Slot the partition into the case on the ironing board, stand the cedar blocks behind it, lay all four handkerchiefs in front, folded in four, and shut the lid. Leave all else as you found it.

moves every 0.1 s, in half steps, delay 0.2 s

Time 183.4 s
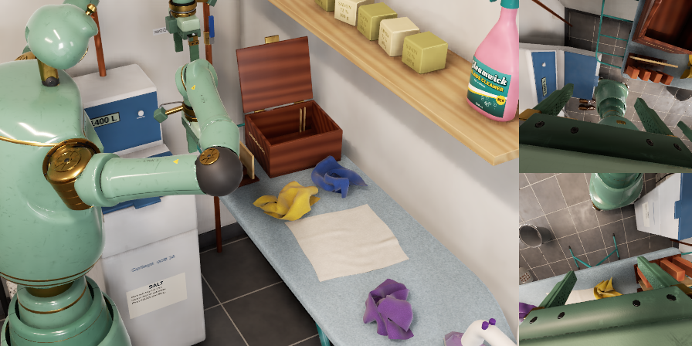C535 R466743601500600501459500591110e479699530 L453721689500600500541500409110e391681724

hold
L496498500
L492498504 B502497500
R498498500 L488500506 B504495500
L486500508 B505493500
L480500511 B507491500
L474498513 B508489500
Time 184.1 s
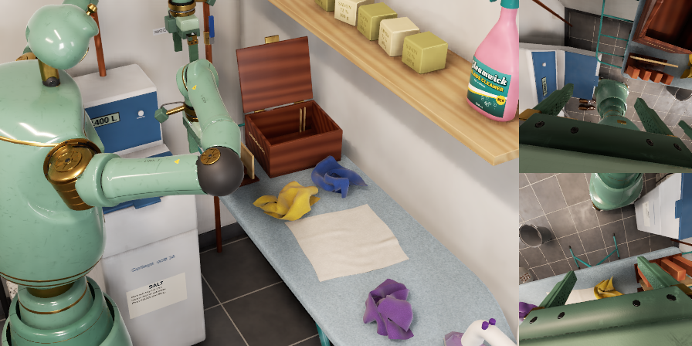C535 R467743600500600501459500591110e481699530 L452720689500600500541500409110e391681724

R500500498 L476498515 B508488500
L476498515 B508488500
L474498513e470488505 B508489500
L476500511e464474497 B508490500
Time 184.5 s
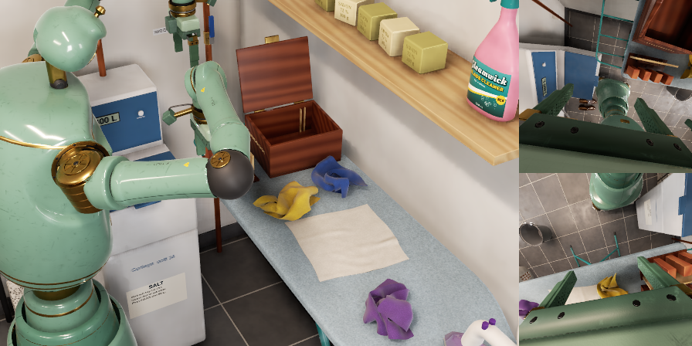C535 R472743598500600501459499591110e485699527 L452721690500600500541500409110e391682724

L480500511e466468491 B507491500
L484500508e472474493 B505493499
L488498504e484486496 B503495499
Le494494498
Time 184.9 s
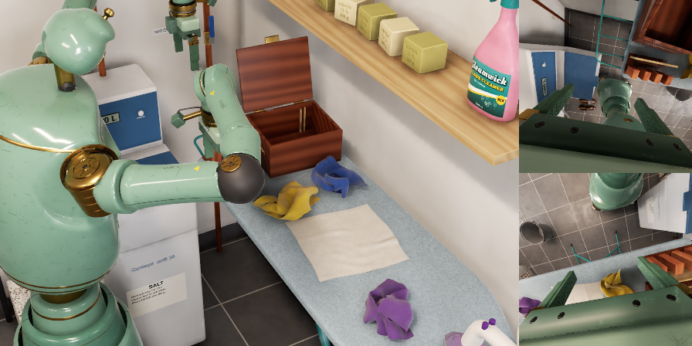C535 R476743595500600501459499591110e490699524 L453721690500600500541500409110e389678721

hold
hold
R500500508500506502497 L496504502500502500500
R500500518502514504493 L494508504500506498500
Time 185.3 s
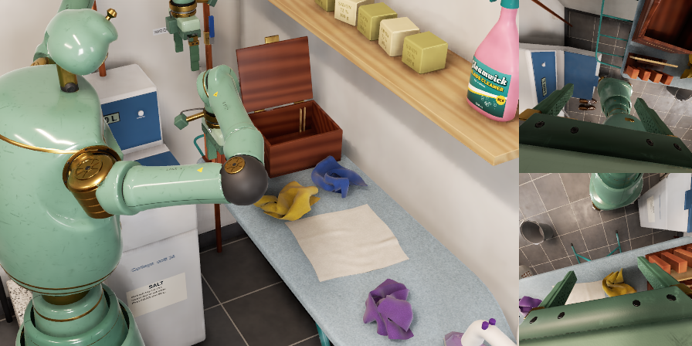C535 R478743594500600501459499591110e491699523 L453721689500600500541500409110e388676720

R503500524502518506500 L494512508500508498500
R503502526502518508496 L494512510500508498500
R503502524502518508500 L492512508500508498500
R503502526504520506495 L492512508500508496500
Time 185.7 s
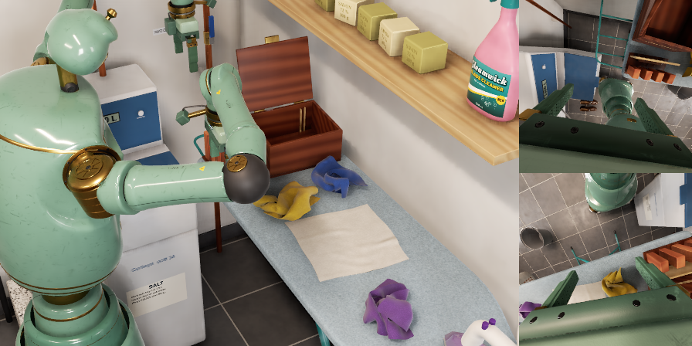C535 R478743597497600502467498594103e492700526 L452722690501600500538500407110e387677721

R503500530504522506500 L492512508500508496500
R503500532504522508495 L492514510502508498500
R503502534502524510500 L492516510502510498500
R505504536502526510494 L490516510500510496500
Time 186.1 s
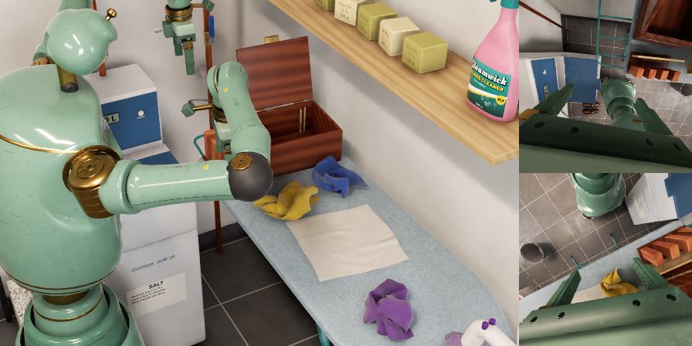C535 R479743603492600504482494598094e493702530 L450725692503600500532499405110e384681724

R503502538504528510500 L488518512500512496500
R503502540506528510494 L488518512500512496500
R505502542504530510500 L490520512500512496500
R507502544504532510493 L490520512500512496500
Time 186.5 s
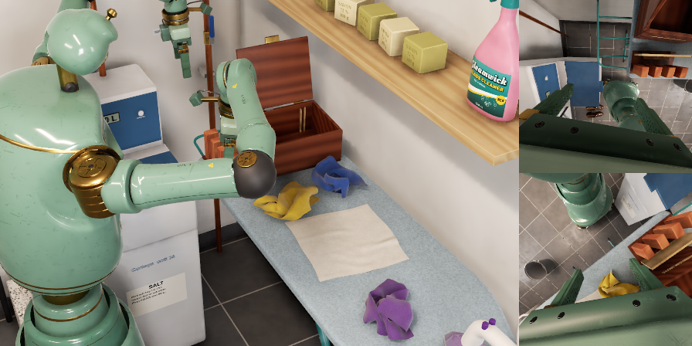C535 R480744611486599508501492600083e495705536 L449729695505600500525499403110e382685727

R505500546504532512500 L488520514500514496500
R505502546506532512493 L486522514502514496500
R507502548506532512500 L488522514502514496500
R507502546504534512494 L488520512500514496500
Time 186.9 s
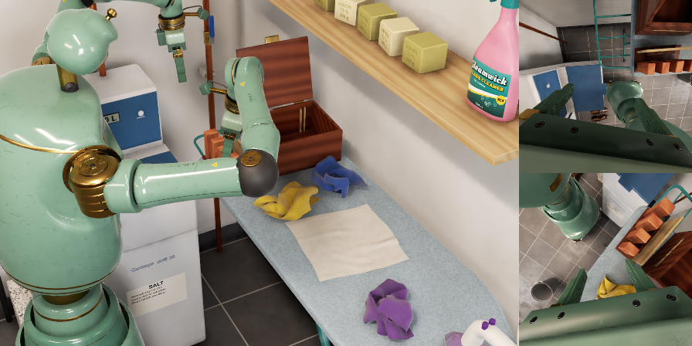C535 R481744620480597515525490596070e496708542 L447733698508600499515498401110e378690730

R507502546504534512500 L488520514500512496500
R505502546504532510494 L488520514500512496500
R505500544504530510500 L488520512502512498500
R507500542504530510494 L490520512502512498500
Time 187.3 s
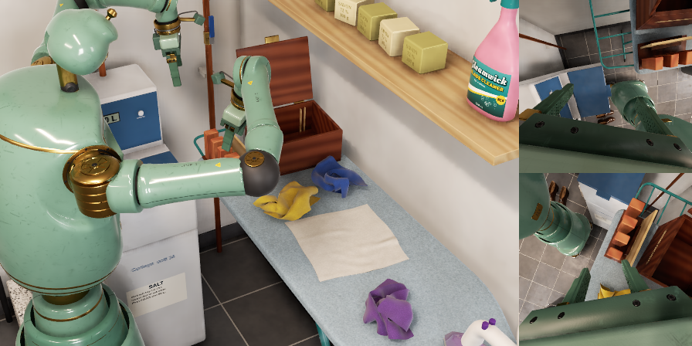C535 R483745630476594523548491587057e497712547 L444738701511599499505498400110e373695732

R507502540506528510500 L490518510500512496500
R507502538506526510496 L490516510500512496500
R505500536504526508500 L490516510500510496500
R505500532502524508496 L492514510500510498500
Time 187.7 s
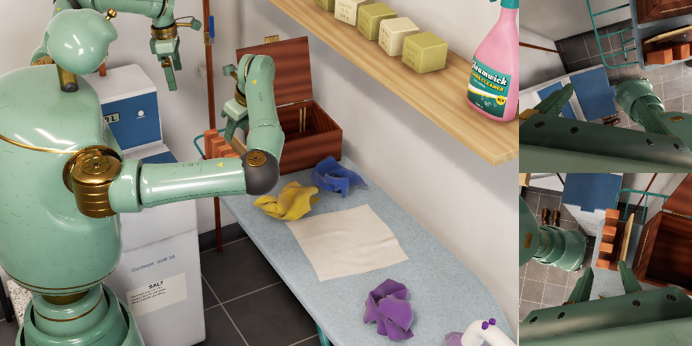C535 R484745639475592531567493574045e497716553 L442743703513599498496499400110e369700733

R505500530504522508500 L492514508500510498500
R505500528504520506496 L492512508502508498500
R507502526502520506500 L492512508502506498500
R505500526502518506497 L492510506500506498500
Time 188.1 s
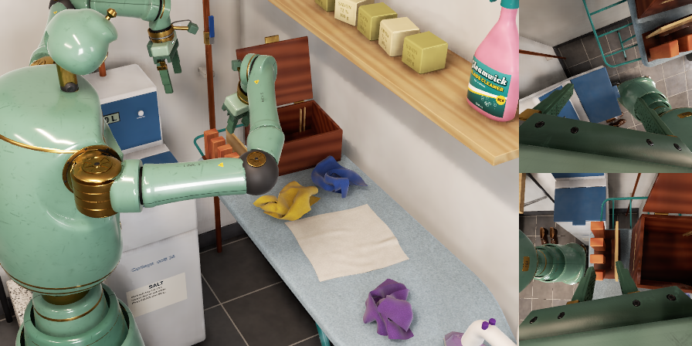C535 R486746647475589538579496561037e497719557 L441746706515599497488499401110e366704734

R505500526504516506500 L494510506500508498500
R503500522504516506500 L494510506500508498500
R500500512 L496506504500504498500
R500498504500504500500
